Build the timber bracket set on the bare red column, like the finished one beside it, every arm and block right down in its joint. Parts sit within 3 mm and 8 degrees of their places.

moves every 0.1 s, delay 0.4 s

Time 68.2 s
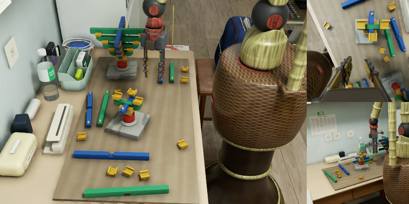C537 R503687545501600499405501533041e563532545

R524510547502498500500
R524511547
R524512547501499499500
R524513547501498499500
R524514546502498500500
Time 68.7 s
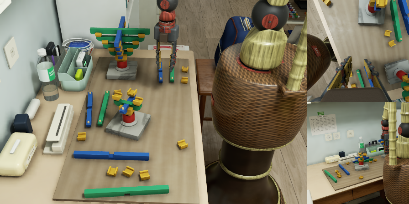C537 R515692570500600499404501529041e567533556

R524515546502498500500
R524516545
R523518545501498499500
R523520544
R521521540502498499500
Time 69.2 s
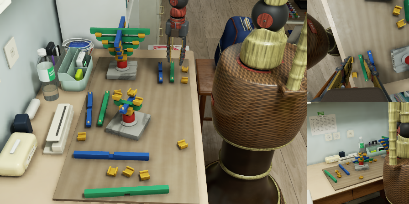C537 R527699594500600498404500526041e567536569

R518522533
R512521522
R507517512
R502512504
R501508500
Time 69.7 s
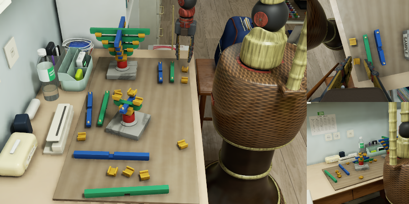C537 R538710616501600498403501523041e567543586

R501504499
hold
hold
R501498500
hold
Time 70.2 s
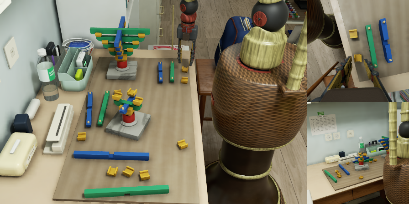C537 R540717621501600499403501523041e564550593

hold
hold
R500499498
hold
R501498498
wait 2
R501506498500499501500
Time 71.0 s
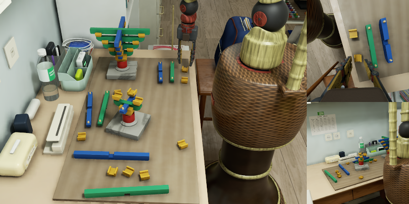C537 R540718621501600500403501523041e564550593

R500514498
R501519498
R500518499
R502513498
R501506499500500501500
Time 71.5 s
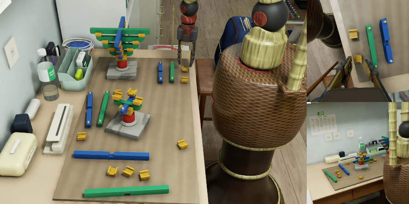C537 R541720620500600499403501522041e564551594

R501501499
hold
hold
R501498499500500500460
hold
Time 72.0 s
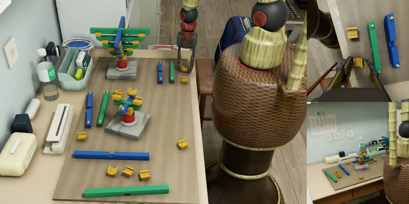C537 R540727620500600499403500522041e560557598

hold
hold
hold
hold
hold
hold
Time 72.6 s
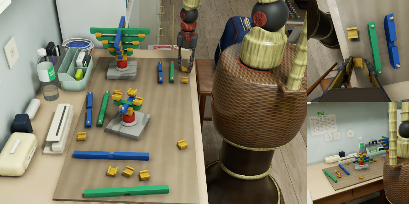C537 R540727620500600499403500522031e561558598

R501494499
R500487499
R498478496
R494471489
R489466478
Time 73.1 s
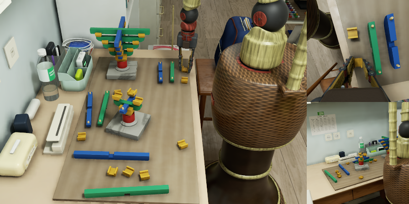C537 R540727620500600499403500522029e561558598

R482465468500501500500
R477467461
R475472457499502500500
R474475455
R474477454498502500500
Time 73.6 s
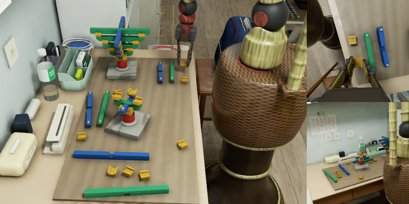C537 R537714614500600500403500523029e564548589

R473478454
R473480453499502501500
R473482452499502501500
R473483452
R472483452498502500500
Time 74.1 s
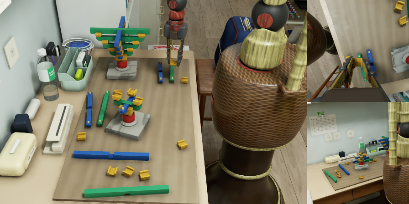C537 R523700592501600500403501526029e564538570

R472484452
R472486452498502501500
R472487452498502501500
R472488452499502500500
R472488452499502500500
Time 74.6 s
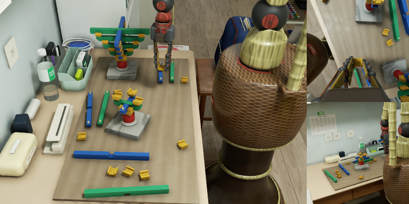C537 R509691567501600501404501529029e563534556

R472490451
R471491451498502500500
R471492452
R471494452499502501500
R473496454499502501500
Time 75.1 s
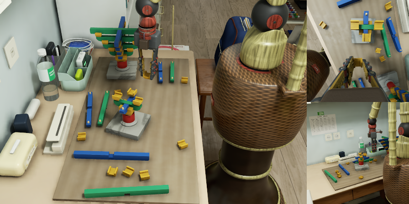C537 R496686544501600501405500532029e559534545

R476500458
R479504465499501500500
R484510473
R490514483
R496515493499501501500
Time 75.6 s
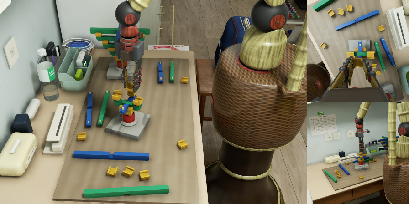C537 R479683517501600501406501535029e551537534

R500513499
R501511502
R501507502
R501504501
R501502500
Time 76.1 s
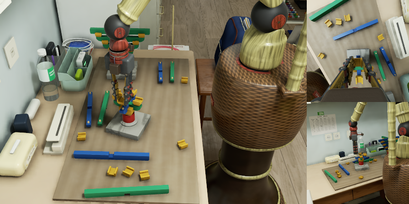C537 R473689506501600501407501537029e543544527

hold
hold
hold
hold
R501498502
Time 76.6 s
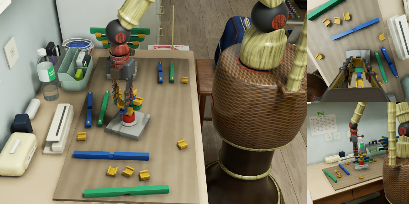C537 R473693506501600500407501537029e541546527

R501498503
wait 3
R500500501
R500502501
R500503501
R501504501
R501503501
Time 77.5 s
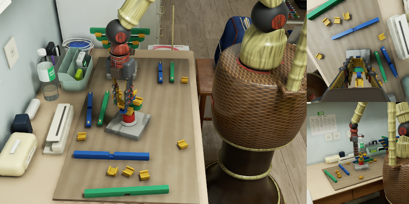C537 R473693507501600500407501537029e541546527

hold
hold
R501499501500500500512
hold
hold
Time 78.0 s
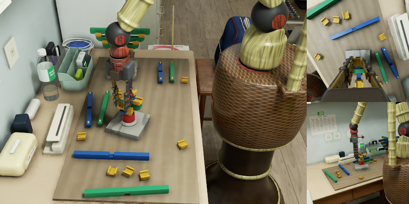C537 R472695507501600500407501537029e539547527

hold
hold
hold
R501494501
R502486501
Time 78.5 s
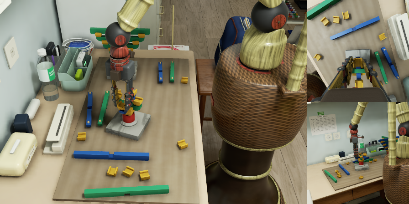C537 R472696507501600500407501537039e539547527

R505477504
R510471509500499500500
R519470519500497500500
R529473530500496501500
R536478539500496501500
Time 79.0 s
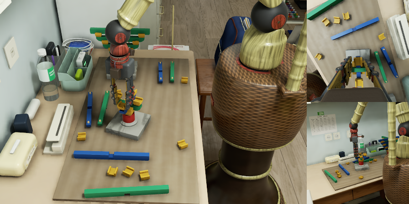C537 R473692507501600500407500537041e540546527

R537481543500495501500
R534484544501495500500
R532486546501495500500
R531488548501495500500
R529489551501495500500
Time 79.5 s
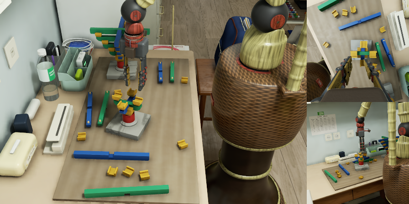C537 R486679521499600500405499531041e556535535

R526490553501495501500
R522491554501494501500
R519492556502494500500
R516494557502495500500
R514495558502495501500
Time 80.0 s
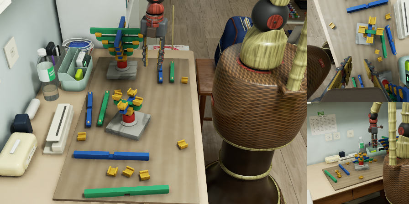C537 R502673545497600499403497522041e573527545

R511496558502495501500
R508497559502495501500
R504499559501495500500
R501502559501495500500
R498506559502495501500
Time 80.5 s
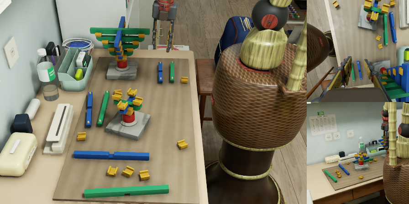C537 R510670574494600499401495512041e582524552

R498516552502495501500
R498530538
R498543522501498500500
R498552509
R500556502
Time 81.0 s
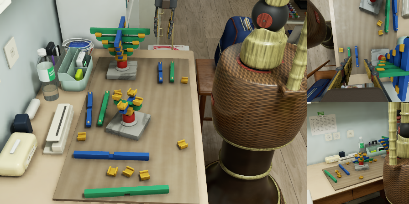C537 R511671604493600499400493503041e578527563

R501557499
R501553499
R501546499
R500535499
R500524498
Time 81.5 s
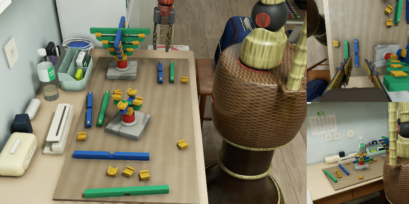C537 R510696612493600498400493500041e563538578

R500514499
R501507499
R502503499
hold
hold
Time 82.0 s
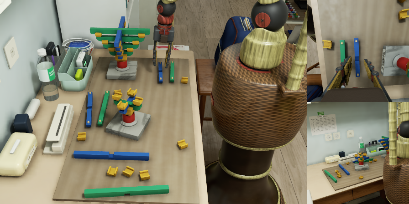C537 R510715612493600499400493500041e552552586

hold
hold
R500499499
R500499498
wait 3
R501505499500500500488
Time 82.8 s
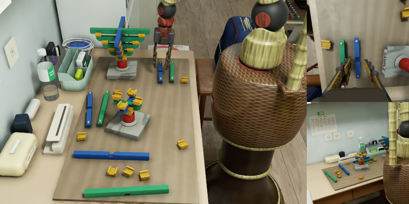C537 R510718612493600499400493500041e551554587

R501513499
R501519499
R501519499
R501514499
R502507499
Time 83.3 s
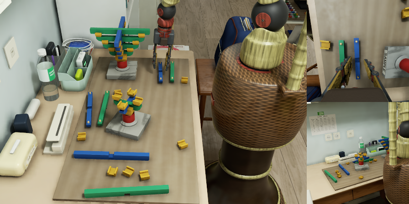C537 R510720612493600499400493500041e550554587

hold
hold
hold
hold
R500499499500500500471
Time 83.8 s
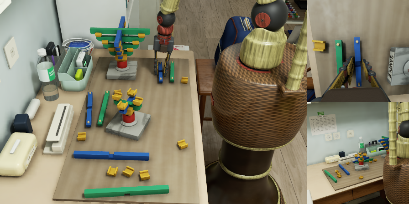C537 R510728612493600499400493500029e546561590

hold
R501498499
hold
hold
hold
hold
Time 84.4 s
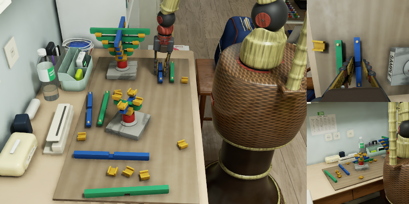C537 R510728612493600499400493500028e546561590

hold
R501494499
R501487499
R501476500
R501466499
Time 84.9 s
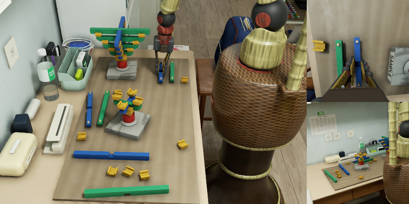C537 R510727612493600499400493500017e546561590

R501457499
R502450499500500500500
R502448495
R503450487500501499500
R505458474500502499500
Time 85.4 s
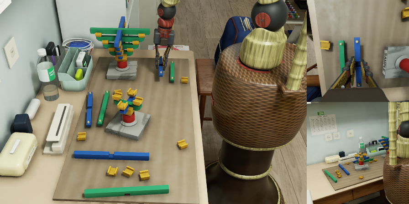C537 R510719612493600499400493500017e551554586

R505468461499504499500
R505476452499505499500
R503480449499505499500
R501483448499505499500
R499485447499505498500
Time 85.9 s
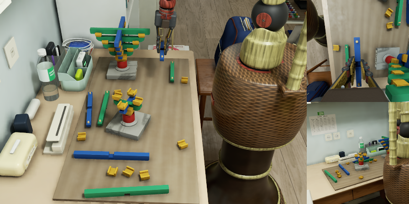C537 R511693604493600500400493502017e564538574

R495486447499505498500
R491487448498505499500
R489488448498505499500
R486489448498506499500
R482490449498506499500
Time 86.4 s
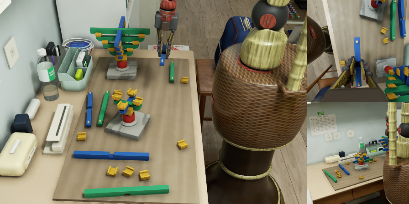C537 R512684578495600502401495512017e572530558

R479492451498506499500
R476493453498505499500
R473494454498505499500
R470496455498506499500
R468498457499506499500
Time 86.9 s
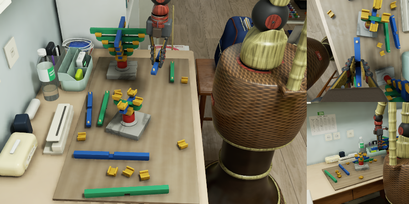C537 R504678552498600502403497522017e573528548

R467501461499505499500
R467503466498504500500
R471507472498504500500
R478512480499503500500
R486516487499502501500
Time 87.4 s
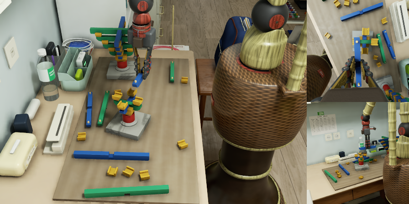C537 R489676528500600502405500532017e562531540

R494517495499501501500
R500515500
R501511501
R501507501
R501504500
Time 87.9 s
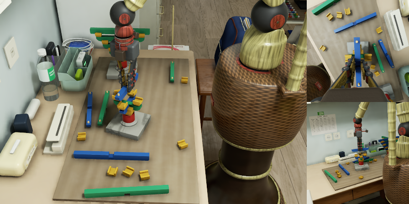C537 R476683517501600501407501537017e549538533

R501502501
hold
hold
hold
hold
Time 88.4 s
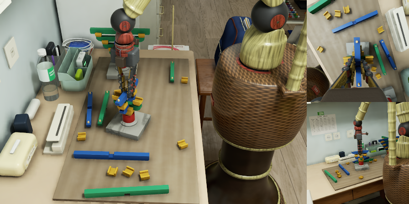C537 R476688517501600500407501537017e545541533

hold
R501498502
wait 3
R501501501
R501504501
R501506502
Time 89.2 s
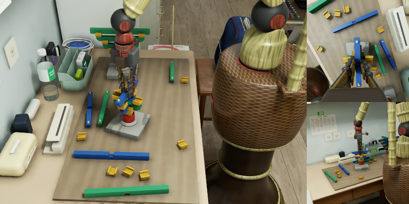C537 R476688517501600500407501537017e545541533

R501506502500500501500
R502506501
R503507501
R503510501
R503513501
hold
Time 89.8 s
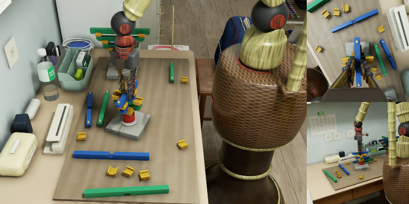C537 R476691517500600500407500537017e544542533

hold
hold
hold
hold
hold
